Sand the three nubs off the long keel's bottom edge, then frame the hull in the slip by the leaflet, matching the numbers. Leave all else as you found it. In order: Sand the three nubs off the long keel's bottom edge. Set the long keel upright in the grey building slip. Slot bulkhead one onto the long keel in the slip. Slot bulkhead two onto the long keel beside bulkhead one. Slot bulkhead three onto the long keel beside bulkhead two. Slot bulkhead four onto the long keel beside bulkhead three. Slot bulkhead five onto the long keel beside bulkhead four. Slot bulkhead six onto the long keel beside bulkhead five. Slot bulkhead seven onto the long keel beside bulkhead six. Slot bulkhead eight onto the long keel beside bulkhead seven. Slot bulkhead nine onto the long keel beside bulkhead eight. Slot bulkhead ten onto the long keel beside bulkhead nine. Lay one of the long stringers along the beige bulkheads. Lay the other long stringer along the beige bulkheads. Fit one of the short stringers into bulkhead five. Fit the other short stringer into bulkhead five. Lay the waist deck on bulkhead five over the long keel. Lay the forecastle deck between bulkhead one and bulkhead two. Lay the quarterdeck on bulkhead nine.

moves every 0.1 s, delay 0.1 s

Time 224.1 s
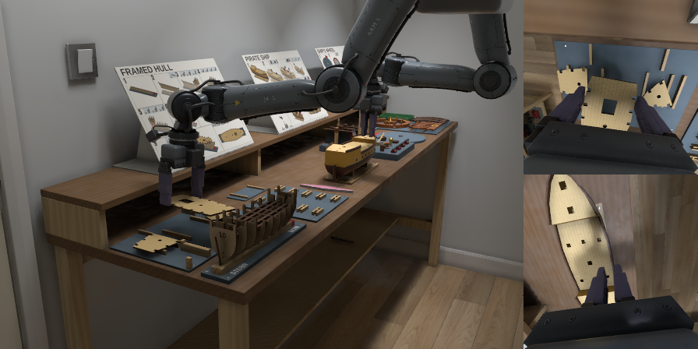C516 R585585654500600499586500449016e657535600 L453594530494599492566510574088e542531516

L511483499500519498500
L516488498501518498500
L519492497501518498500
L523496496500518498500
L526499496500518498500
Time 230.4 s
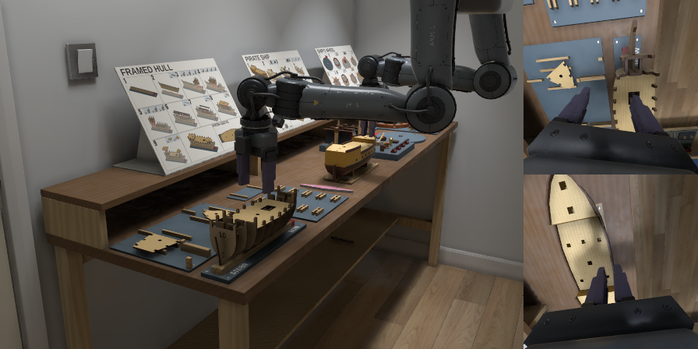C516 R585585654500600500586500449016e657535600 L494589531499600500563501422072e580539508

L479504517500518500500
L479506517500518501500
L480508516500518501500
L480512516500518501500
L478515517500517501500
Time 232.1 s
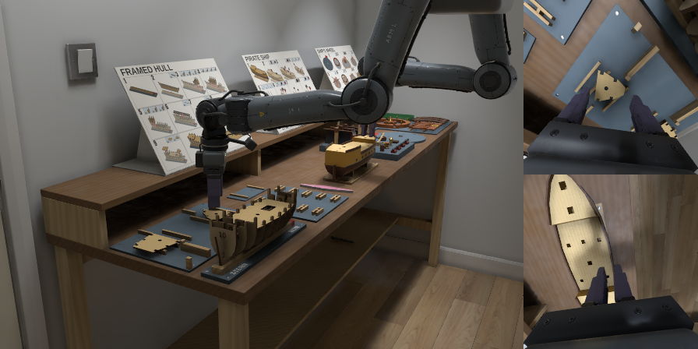C516 R585585654500600499586500449016e657535600 L471604549498600500501500400072e554536515

L500518501500501499500
L500518500
L499515500500500499500
L500513500
L500509501
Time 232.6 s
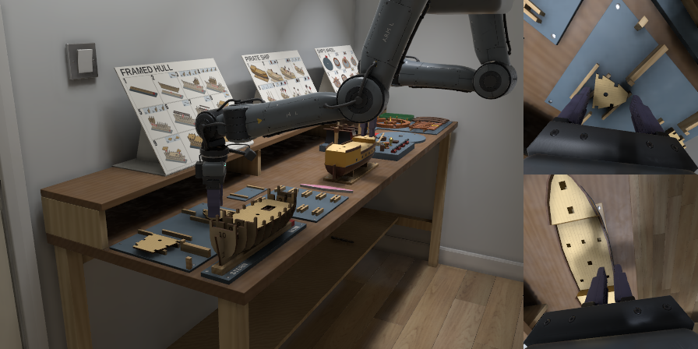C516 R585585654500600500586500449016e657535600 L471612549500600500500500400072e551535515

L501505501
hold
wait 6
L500500501500500500460
L500500501500500500460
L500500500500500500460
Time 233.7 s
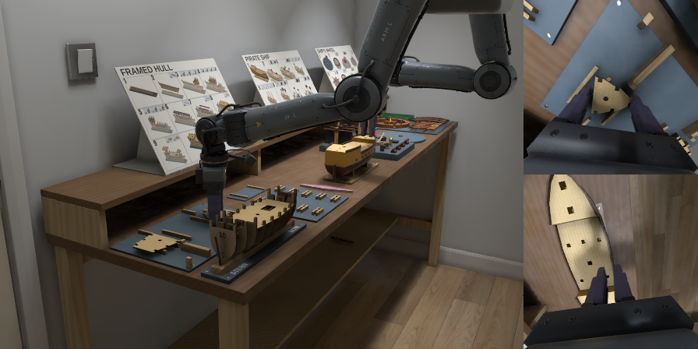C516 R585585654500600499586500449016e657535600 L471614550500600500500500400072e551535516

hold
L500500500500500500460
L500500500500500500490
L500500500500500500490
L500500500500500500490
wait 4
L501487499
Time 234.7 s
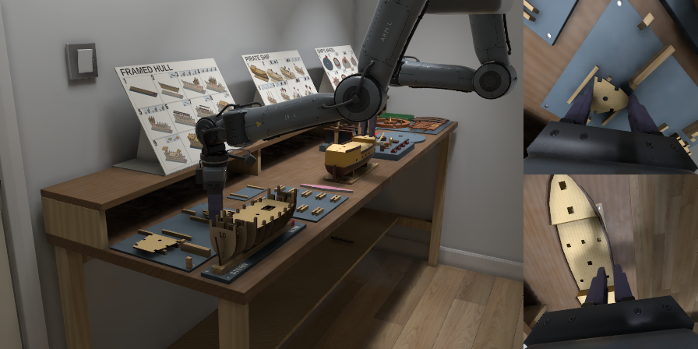C516 R585585654500600499586500449016e657535600 L471614550500600500500500400061e551535515

L503475499500498500500
L506476498500492500500
L508483498500485500500
L509486497500482500500
L510486496500481500500
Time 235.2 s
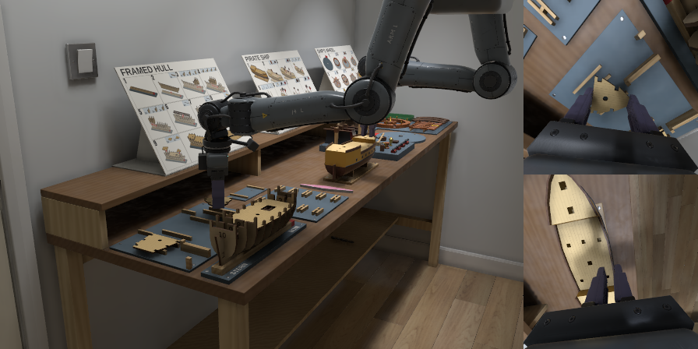C516 R585585654500600499586500449016e657535600 L474602548499600500519501402061e558536515

L511486496500481500500
L511486497500482499500
L510486497500482499500
L510486496500482500500
L511487496500482500500
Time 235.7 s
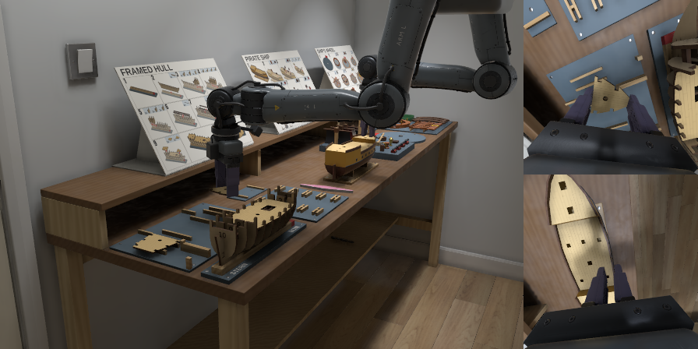C516 R584585654500600499586500449016e657535600 L479595547499600501550501413061e565538513

L511488496500482500500
L511488496500481500500
L512489496499481500500
L513490496499482500500
L512491496500482500500
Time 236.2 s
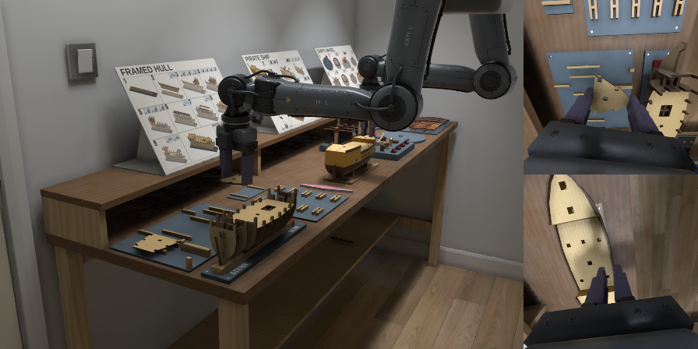C516 R585585654500600499586500449016e657535600 L486588544499600500577501436061e570538508

L511494496501482499500
L510495496500482499500
L510496497500482500500e507500493
L510496496500482500500e508500493
L510497497500482500500e506499493
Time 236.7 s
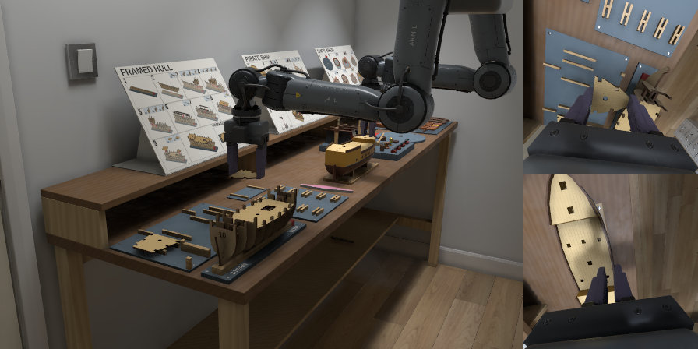C516 R584585654500600499586500449016e657535600 L492585542499600500594501467061e574539504

L509497497500481500500
L509498497500481500500
L509498497500482500500
L510499496500482500500
L510499496500482500500
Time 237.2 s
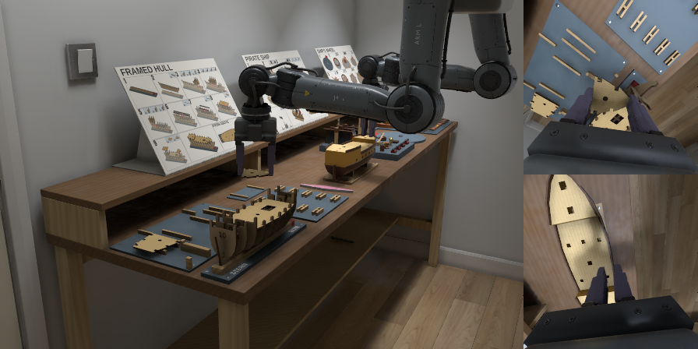C516 R585585654500600499586500449016e657535600 L497584541499600500600501502061e576538499

L511499497500482500500
L511499496500482500500
L511500496500482499500
L510501496500481499500
L510500497500481500500
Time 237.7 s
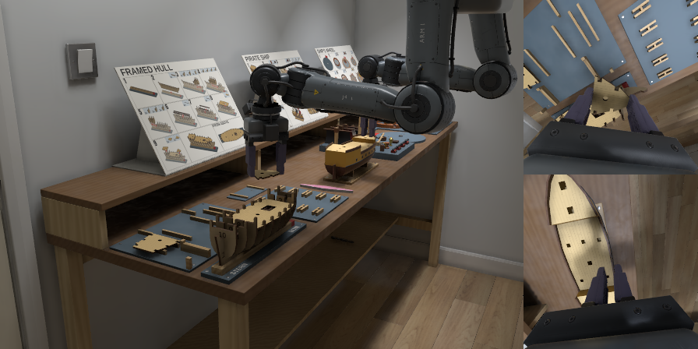C516 R585585654500600499586500449016e657535600 L503583538500600499593500537061e579537494

L511500497500482500500
L511500496500482500500
L510500496500482500500
L510500496499482500500
L510501497500482500500
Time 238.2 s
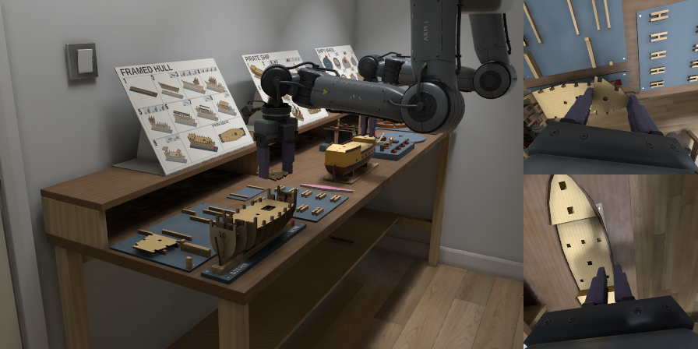C516 R585585654500600499586500449016e657535600 L510583536500600499571501570061e580536488

L508502497500482500500
L508505498500483500500
L506511498500489500500
L505516498
L503511500500499500500
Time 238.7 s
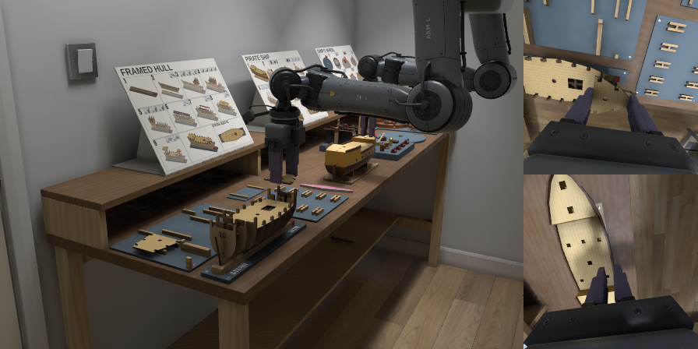C516 R585585654500600499586500449016e657535600 L513587535500600499553501585061e584536488

L501504500
hold
hold
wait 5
L500501500
L499503500
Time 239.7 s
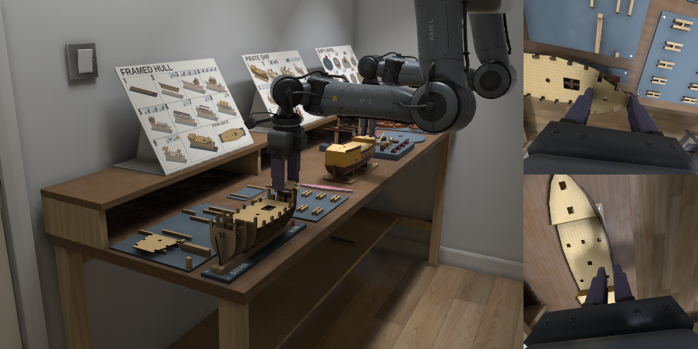C516 R585585654500600499586500449016e657535600 L514589535500600499552501585061e585536488

L499505499500499500500
L499506499
L500506500500499500500
L500506500
L500505500
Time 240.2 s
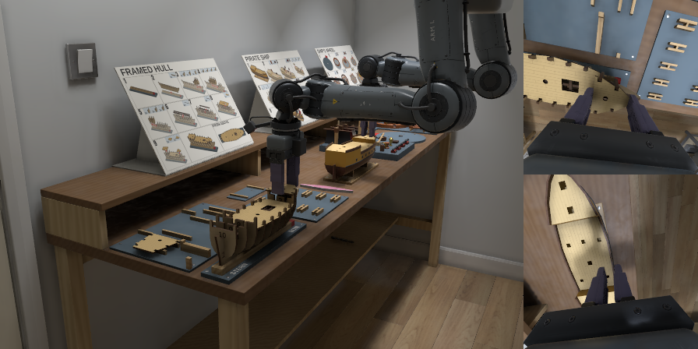C516 R585585654500600500586500449016e657535600 L513592535500600499551500586061e586536491

L500505500
hold
L500501500
hold
hold
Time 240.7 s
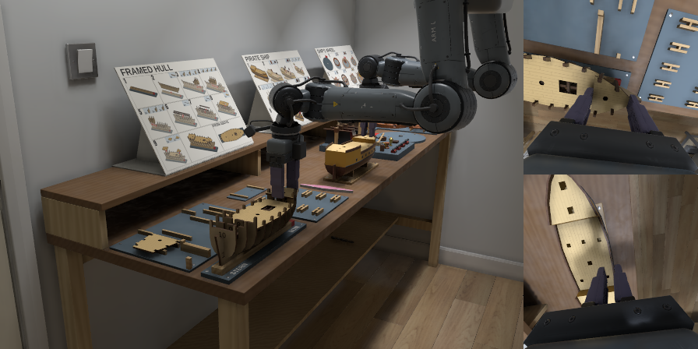C516 R585585654500600500586500449016e657535600 L513594535500600499551501586061e587536492

L500501500500500500511
hold
hold
hold
hold
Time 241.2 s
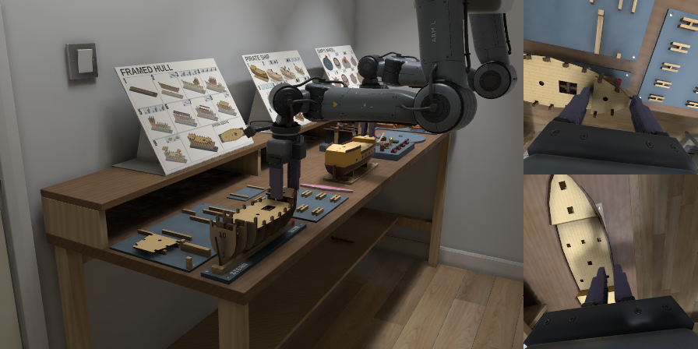C516 R585585654500600499586500449016e657535600 L513594535500600499551501586072e587536493

hold
hold
hold
L495488498500500500514
L487478495
L470483489
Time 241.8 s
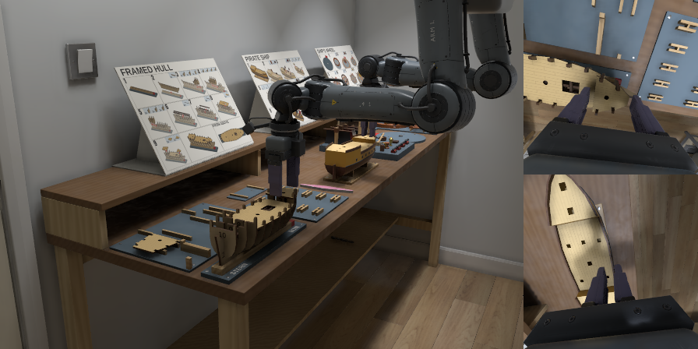C516 R585585653500600499586500449016e657535600 L509588533500600499551501586083e583536490

L457495484
L451501482
L450503481
L450506481
L451509481
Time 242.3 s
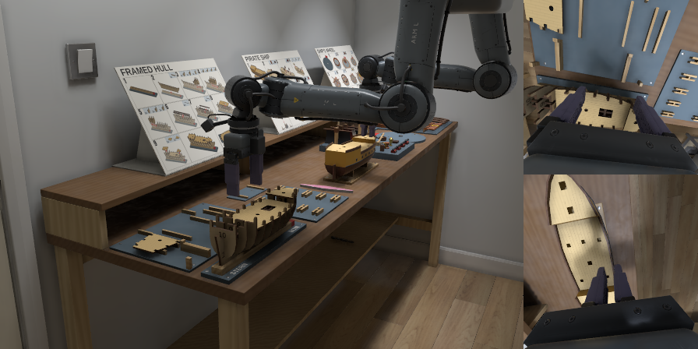C516 R585585654500600500586500449016e657535600 L485589524501600500551500586086e567538502

L452513481500500501500
L452515481
L452516481
L452517481
L452517481
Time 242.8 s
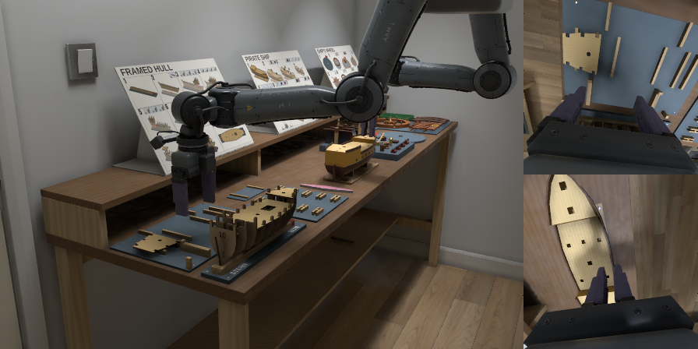C516 R585585654500600500586500449016e657535600 L458598513501600500551499586086e544532514

L454517482e452476504
L463513485
L474509489500500501500
L487505494
hold
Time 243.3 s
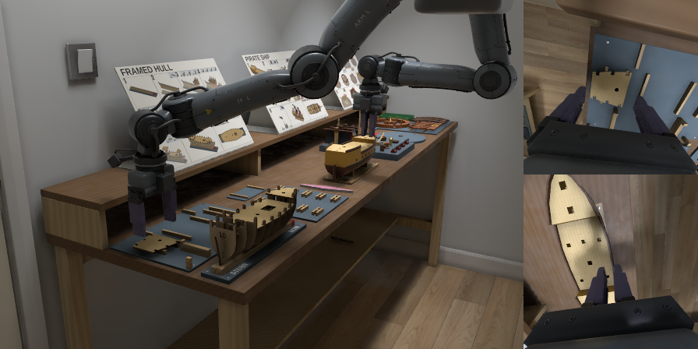C516 R584585654500600500586500449016e657535600 L441604507501600500551499586086e525521515

hold
hold
hold
L499500500
hold
hold
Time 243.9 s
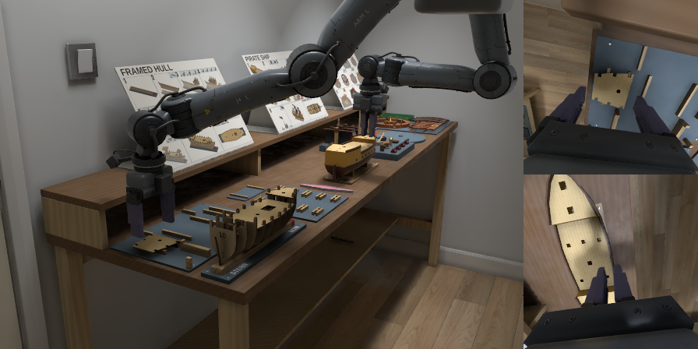C516 R585585654500600499586500449016e657535600 L441604507500600500551500586086e525521515

hold
L500508500
L500516500
L501518500
L500515500
L500513500
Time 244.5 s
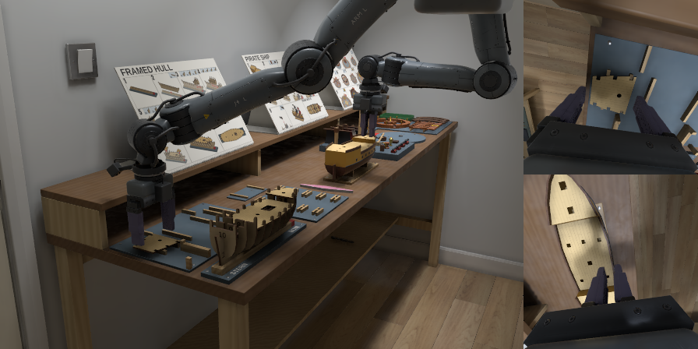C516 R585585654500600500586500449016e657535600 L441611507500600500551500586086e521518514

L500510500
L500506500
hold
hold
hold
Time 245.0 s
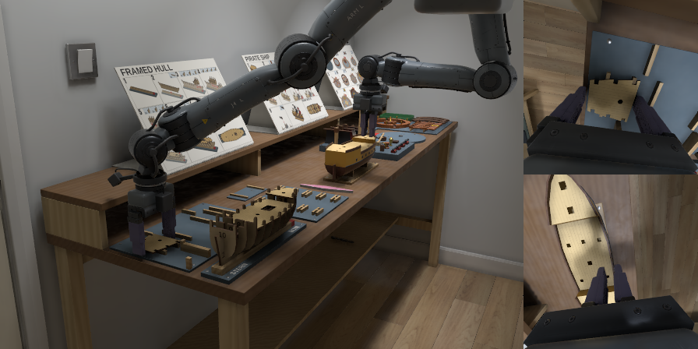C516 R585585654500600499586500449016e657535600 L441614507500600500551500586086e519516514

L500500500500500500460
L500500500500500500460
L500500500500500500460
hold
L500500500500500500460
L500500500500500500490
L500500500500500500490
L500500500500500500490
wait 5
L501488499
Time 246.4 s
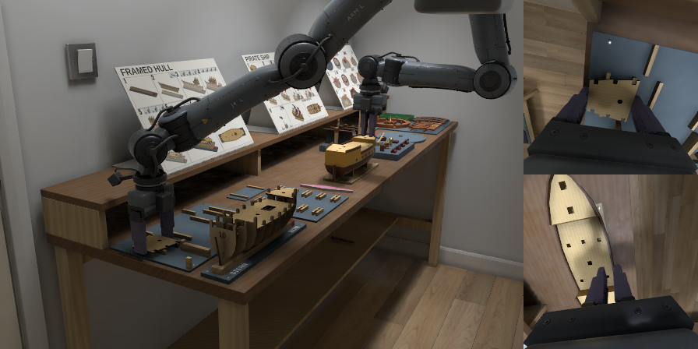C516 R585585654500600500586500449016e657535600 L441614507500600500551500586075e519516514

L504475497
L515470493
L525469489
L532468486
L534468484
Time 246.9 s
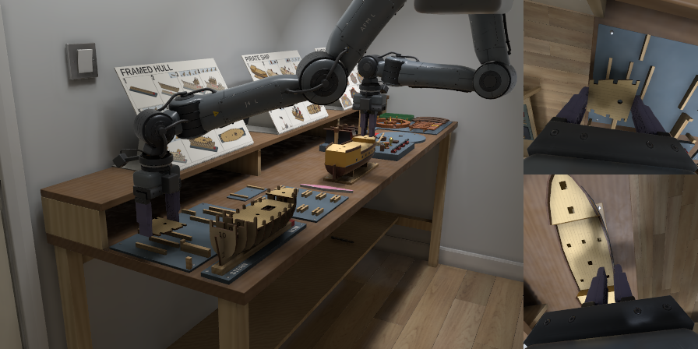C516 R585585654500600499586500449016e657535600 L449600503499600500551500586075e537529513

L536470484
L538473483
L541479481e540511476
L543486479e541509481
L544495479e541507487
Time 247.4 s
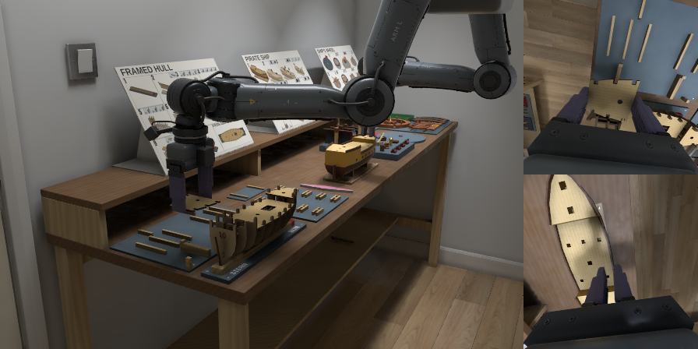C516 R585585654500600499586500449016e657535600 L472585492499600500551500586075e559536500

L542502480e538505493
L529511486e526503501
L513517493e511502507
L503513499e503501506
Le501500501
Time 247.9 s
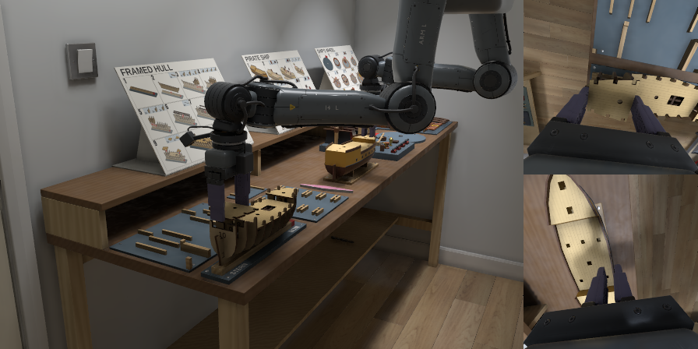C516 R585585654500600500586500449016e657535600 L485589486500600500551500586075e570538501

hold
hold
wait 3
L500501500
L500503500
L500505500
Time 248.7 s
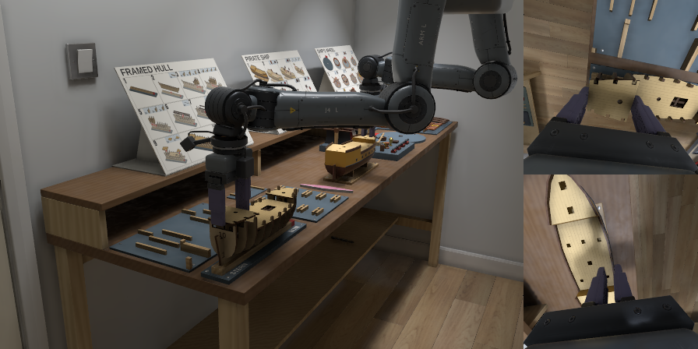C516 R585585654500600499586500449016e657535600 L485590486500600500551500586075e570538501

L500506500
L500506500
L499506500
L499505500
L500504501
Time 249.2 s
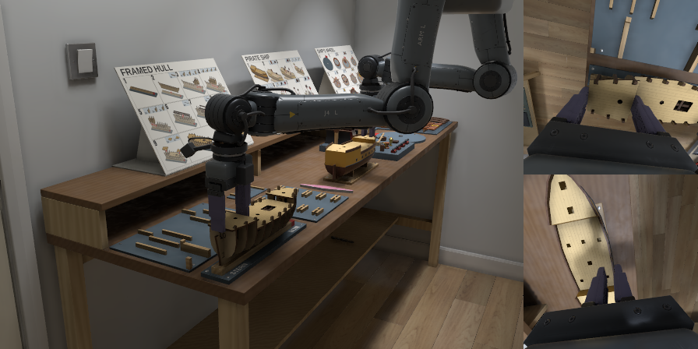C516 R585585654500600500586500449016e657535600 L484594486500600500551500586075e570538503

L500503500
L500501500500501499500
hold
hold
L500501500500500500511
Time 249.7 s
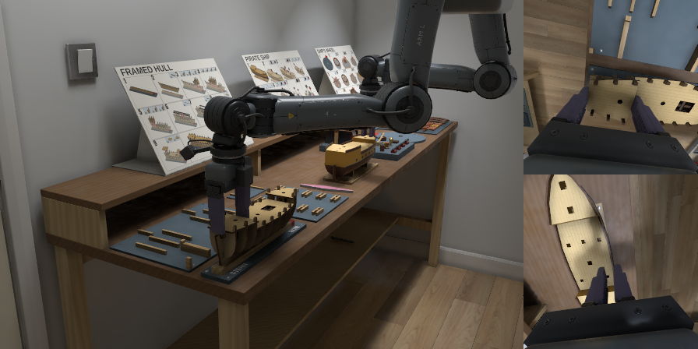C516 R585585654500600499586500449016e657535600 L484594486501600500552499585075e570538503

hold
hold
hold
hold
hold
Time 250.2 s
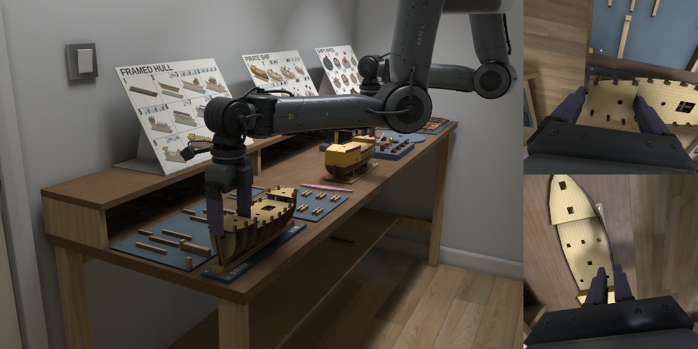C516 R585585654500600499586500449016e657535600 L484595486501600500552499585086e569538504

hold
L500490500
L501480500
L506471499
L513466500500500500500e514498481
L517466500
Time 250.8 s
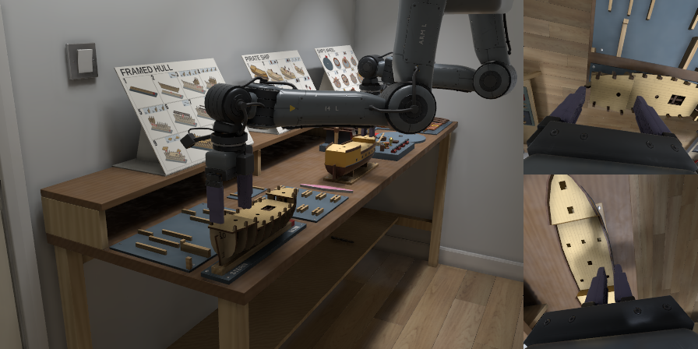C516 R584585654500600499586500449016e657535600 L486584486500600500552500586086e573538496

L520470500
L516477499
L511485499
L506492501
hold
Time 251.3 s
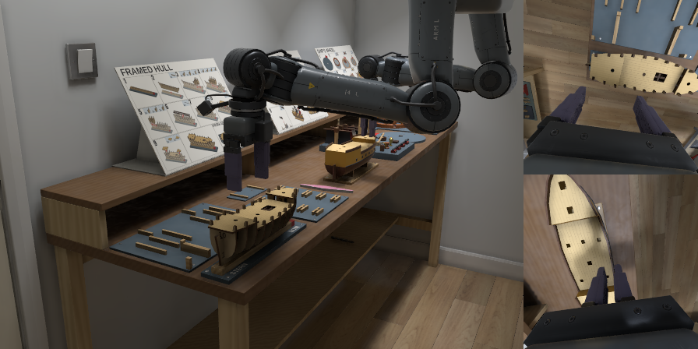C516 R585585654500600499586500449016e657535600 L494571486500600500552500586086e579536490

L500500500
hold
hold
hold
hold
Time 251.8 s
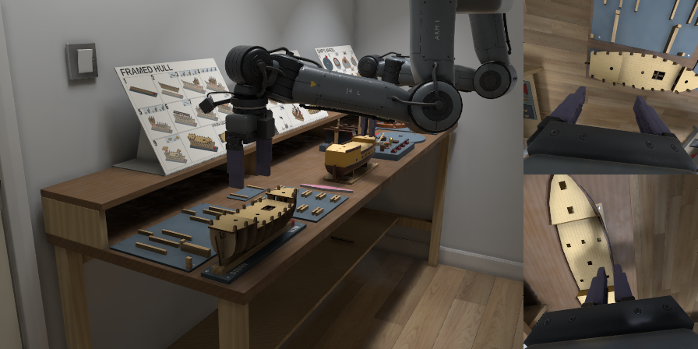C516 R585585654500600499586500449016e657535600 L494571486501600500552500586086e579536490

hold
hold
hold
hold
hold
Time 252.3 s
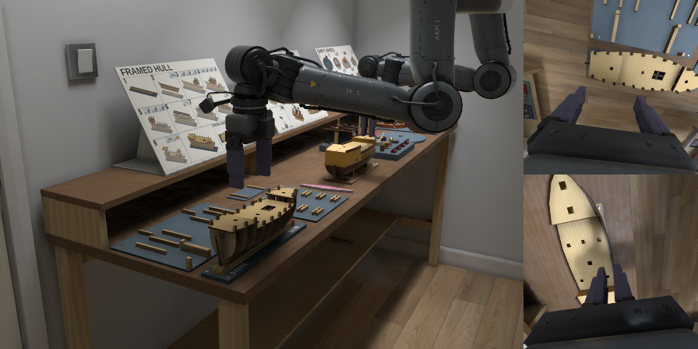C516 R585585654500600499586500449016e657535600 L494571486501600500552500586086e579536490

done
